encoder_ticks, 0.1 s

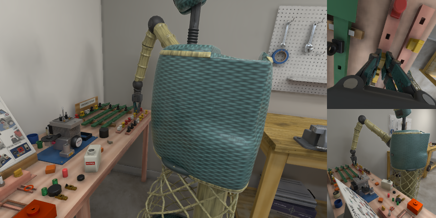R joints 136 21 -18 113 -7 -19 57, 609 -496 51, 0 0 -100, -98 -21 0, 12. Torso joints 656. Base. Camera -151 749 529, 36 -88 -29, -91 -40 7
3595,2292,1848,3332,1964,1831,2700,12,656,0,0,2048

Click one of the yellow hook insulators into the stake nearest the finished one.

3638,2279,1840,3336,1962,1791,2706,0,657,0,0,2048
